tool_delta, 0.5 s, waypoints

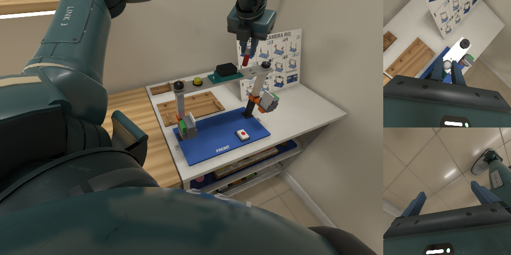R 333 897 -241, 1 100 -1, -100 1 3, 110. L 182 209 518, 30 87 40, 80 0 -60, 20. Base. Head 43 49. Camera 1326, 0 75 66, 100 0 0

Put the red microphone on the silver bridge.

R500499499500500500500 L516521520501500501480 B500500500
